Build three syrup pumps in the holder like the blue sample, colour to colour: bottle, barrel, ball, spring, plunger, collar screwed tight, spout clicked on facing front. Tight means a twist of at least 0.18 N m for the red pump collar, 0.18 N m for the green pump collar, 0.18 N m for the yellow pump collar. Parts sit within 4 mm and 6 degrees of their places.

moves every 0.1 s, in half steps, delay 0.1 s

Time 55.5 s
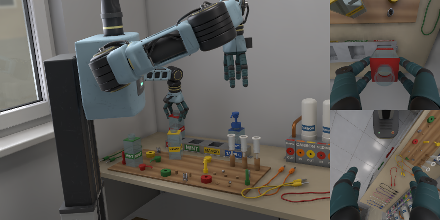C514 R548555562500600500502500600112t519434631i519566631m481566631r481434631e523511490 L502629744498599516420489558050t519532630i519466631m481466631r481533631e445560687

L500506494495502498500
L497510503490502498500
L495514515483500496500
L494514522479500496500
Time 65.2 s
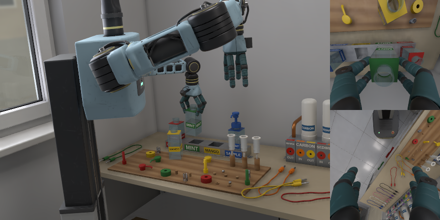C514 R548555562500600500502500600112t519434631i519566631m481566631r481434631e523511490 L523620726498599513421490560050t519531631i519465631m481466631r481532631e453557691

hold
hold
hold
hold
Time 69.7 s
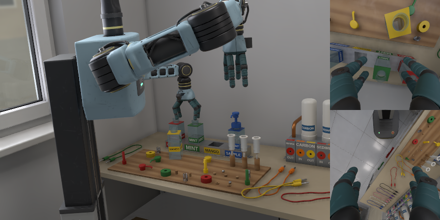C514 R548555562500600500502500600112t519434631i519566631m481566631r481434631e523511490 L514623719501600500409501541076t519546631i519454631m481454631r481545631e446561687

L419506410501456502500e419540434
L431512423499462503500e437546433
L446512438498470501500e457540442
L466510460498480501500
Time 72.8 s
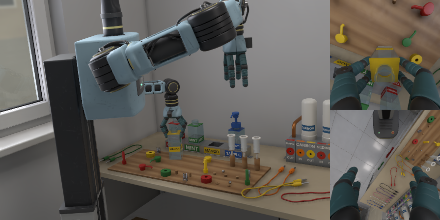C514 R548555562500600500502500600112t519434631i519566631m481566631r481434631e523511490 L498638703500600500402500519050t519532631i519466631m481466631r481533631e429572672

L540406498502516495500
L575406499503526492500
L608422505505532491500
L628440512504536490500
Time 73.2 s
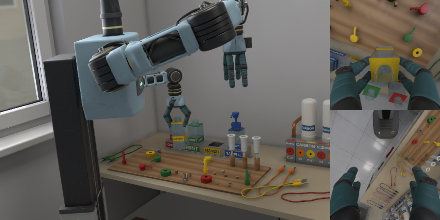C514 R547555562500600500502500600112t519434631i519566631m481566631r481434631e523511490 L506624703503600501404502528050t519532631i519466631m481466631r481533631e431570675

L639464522504536488500
L641482532504536488500
L634504546505536487500
L619522557505534487500e606454541
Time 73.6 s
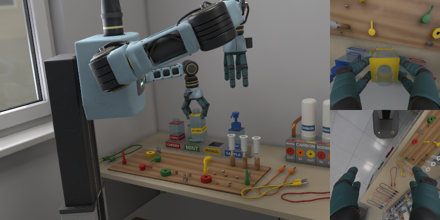C514 R548555562500600500502500600112t519434631i519566631m481566631r481434631e523511490 L528619707508600502412507547050t519532631i519466631m481466631r481533631e447566685

L584536556504528488500
L549542545502518490500
L522534526
hold
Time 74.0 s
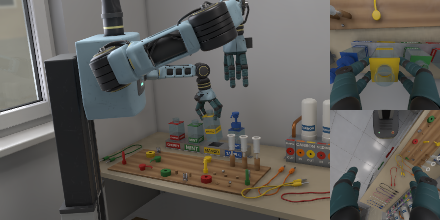C514 R548555562500600500502500600112t519434631i519566631m481566631r481434631e523511490 L542625715513599501420510559050t519532631i519466631m481466631r481533631e461560690

hold
hold
L497500497502500499500
hold
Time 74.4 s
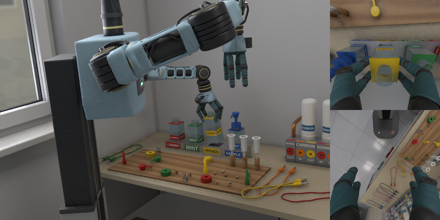C514 R548555562500600500502500600112t519434631i519566631m481566631r481434631e523511490 L543626716515599502421511560050t519532631i519466631m481466631r481533631e463561690

hold
hold
L497502497
L497508497
L497512499
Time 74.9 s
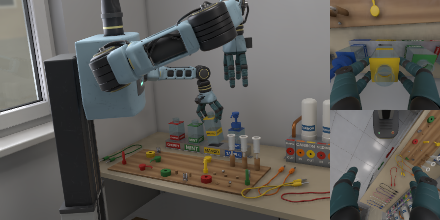C514 R548555562500600500502500600112t519434631i519566631m481566631r481434631e523511490 L543627716515599502421510560050t519532631i519466631m481466631r481533631e463561690

L496514500
L490510498
L488506496
L494506496499500503500
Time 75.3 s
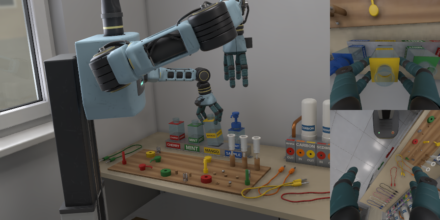C514 R548555562500600500502500600112t519434631i519566631m481566631r481434631e523511490 L542630716515599502421510560050t519532631i519466631m481466631r481533631e463562690

L504508498499500509500
L515514500498500516500
L522514502498500520500e574500495
L523512503498500520500e573506489
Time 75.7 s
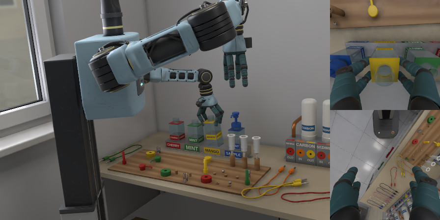C514 R548555562500600500502500600112t519434631i519566631m481566631r481434631e523511490 L543632716510600501420507560050t519532631i519466631m481466631r481533631e466562690

L520508502499500518500e570510486
L513504501498500512500
hold
hold
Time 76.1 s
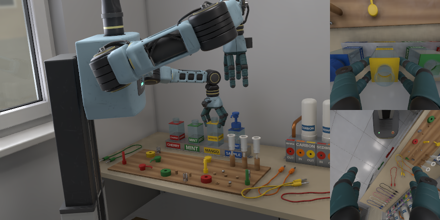C514 R548555562500600500502500600112t519434631i519566631m481566631r481434631e523511490 L546634717500600500420500560050t519532631i519466631m481466631r481533631e476563688

hold
hold
hold
L498514496
L498528496
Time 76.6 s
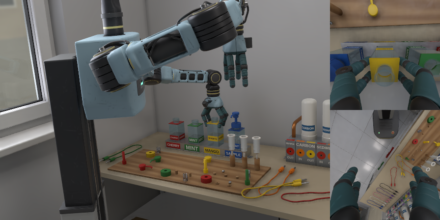C514 R548555562500600500502500600112t519434631i519566631m481566631r481434631e523511490 L547634717500600500420500560050t519532631i519466631m481466631r481533631e477563687

L497532497
L497524497t500488498i500519496m500519496r500481496
Lt500496499i500507499m500507499r500493499
L497504497t500501500i500499500m500499500r500501500
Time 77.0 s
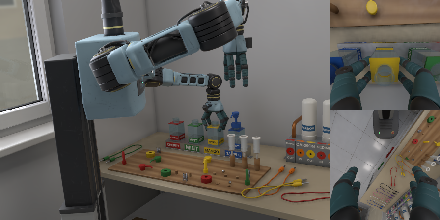C514 R548555562500600500502500600112t519434631i519566631m481566631r481434631e523511490 L547639717500600499420500560050t519532631i519466631m481466631r481533631e479565686

Lt500503500i500497500m500497500r500503500
Lt500505500i500495500m500495500r500505500
Lt500513500i500488500m500488500r500512500
Lt500511500i500490500m500490500
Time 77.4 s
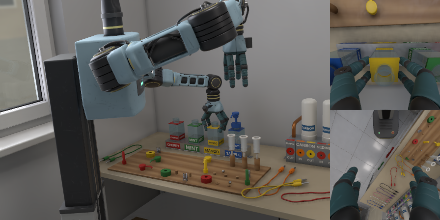C514 R548555562500600500502500600112t519434631i519566631m481566631r481434631e523511490 L546639717500600500420500560058t519536631i519462631m481462631r481536631e479566686

Lt500507500i500494500m500494500r500507500
Li500499500
hold
L497492499
L497462499
L495430493t500493500i500505500m500505500r500494500
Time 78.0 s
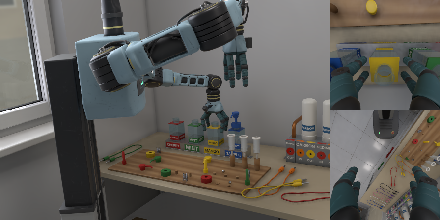C514 R548555562500600500502500600112t519434631i519566631m481566631r481434631e523511490 L547639717500600500420500560075t519545631i519454631m481455631r481545631e479566686

L482412468500510500500t500487500i500511500m500511500r500488500
L469412435500520500500i500511500m500511500
L468424396500530500500t500495500i500511500m500511500r500495500
L480438370498536501500t500496500i500505500m500505500r500495500
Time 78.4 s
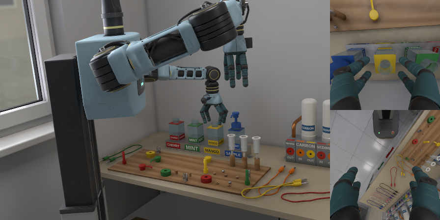C514 R548555562500600500502500600112t519434631i519566631m481566631r481434631e523511490 L545628714500600500422500563057t519535631i519462631m481462631r481536631e472559690

L504456358498538501500t500499500i500501500m500501500r500499500
L529468356498538501500t500494500i500507499m500507499r500491499
L553482361498538501500t500499500i500501500m500501500r500499500
L570490367498540501500t500493499i500511498m500511498r500489498
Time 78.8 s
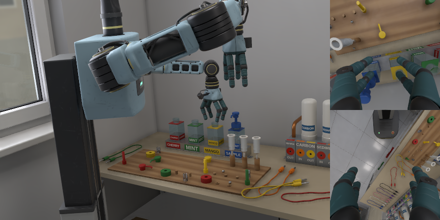C514 R547555562500600500502500600112t519434631i519566631m481566631r481434631e523511490 L545620693500600501436499577048t519532631i519467631m481467631r481533631e469554692

L584498374498540501500t500501500i500499500m500499500r500501500
L595500378497540499500i500499500
L603504384499540498500
L610508389499540498500
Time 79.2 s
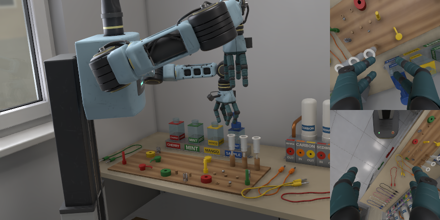C514 R548555562500600500502500600112t519434631i519566631m481566631r481434631e523511490 L557619673499600500454499589042t519529631i519471631m481471631r481528631e482565686

L613512397501540497500
L610516405501538497500
L595514421501532497500
L575512441501526497500
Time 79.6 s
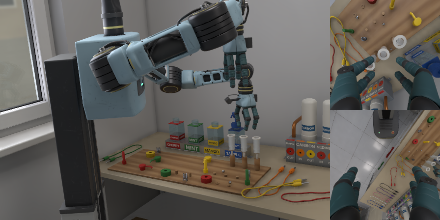C514 R548555562500600500502500600112t519434631i519566631m481566631r481434631e523511490 L575621657499600500474500597045t519531631i519470631m481469631r481530631e500571672

L547508463
L523504482499508498500
hold
hold
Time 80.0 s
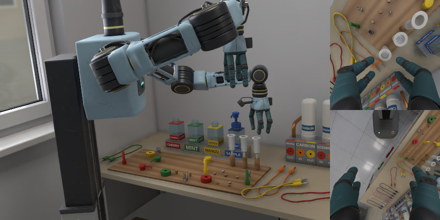C514 R548555562500600500502500600112t519434631i519566631m481566631r481434631e523511490 L585623649499600500485500599045t519531631i519469631m481469631r481531631e510570663

hold
hold
hold
L495518498
L493536499
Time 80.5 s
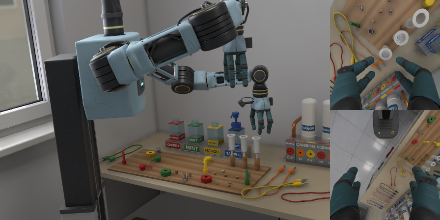C514 R548555562500600500502500600112t519434631i519566631m481566631r481434631e523511490 L585623649500600500485500599045t519531631i519469631m481469631r481531631e510570663

L493548499
L496548500
L496540500
L497530499
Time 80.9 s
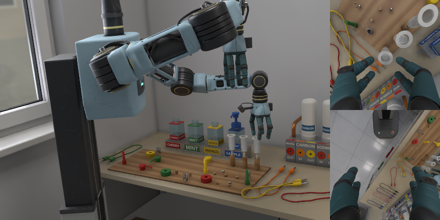C514 R548555562500600500502500600112t519434631i519566631m481566631r481434631e523511490 L585630649499600500485500599045t519531631i519469631m481469631r481531631e509571662

hold
L497508497
hold
Lt500494500i500506500m500506500r500494500
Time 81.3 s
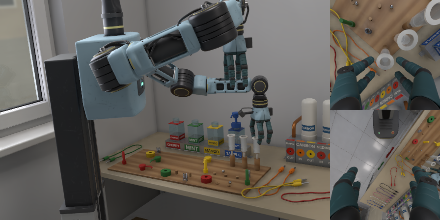C514 R548555562500600500502500600112t519434631i519566631m481566631r481434631e523511490 L585634649500600500485500599045t519531631i519469631m481469631r481531631e509572661

L497498499t500488500i500512500m500512500r500488500
Lt500488500i500512500m500512500r500488500
Lt500489500i500511500m500512500r500489500
Lt500497499i500505499m500505499r500495499
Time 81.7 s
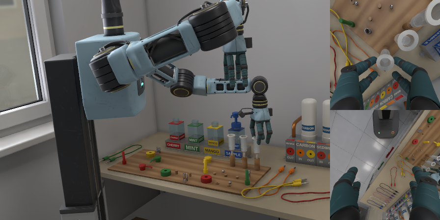C514 R548555562500600500502500600112t519434631i519566631m481566631r481434631e523511490 L585634649500600500485500599027t519521631i519478631m481478631r481522631e509573661

Lt500495498i500509497m500508497r500492497
Lt500493497i500514495m500510496r500490496
Li500512495
Lt500491498i500514496m500507498r500493498
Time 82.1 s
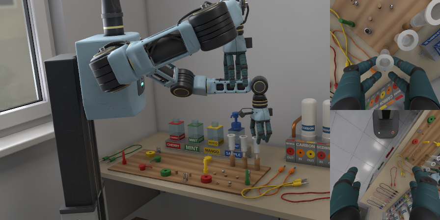C514 R548555562500600500502500600112t519434631i519566631m481566631r481434631e523511490 L585634649500600500485500599022t519519631i519481631m481487629r481513629e509572661

Lt500491497i500513496
hold
hold
L497464499
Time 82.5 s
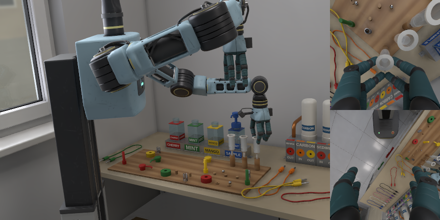C514 R548555562500600500502500600112t519434631i519566631m481566631r481434631e523511490 L585634649500600500485500599021t519518631i519481631m481493627r481507627e509572661

L497428499
L499388498
L497368499
L494358507
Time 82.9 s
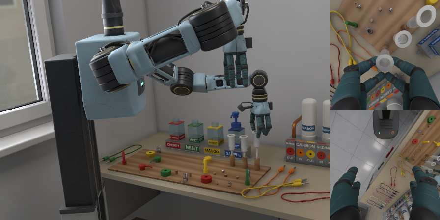C514 R548555562500600500502500600112t519434631i519566631m481566631r481434631e523511490 L585626649500600500485500599021t519518630i519481631m481493627r481507627e509571663

L491356519
L486362540500500500500
L480370562e497438545
L470386584e484426561
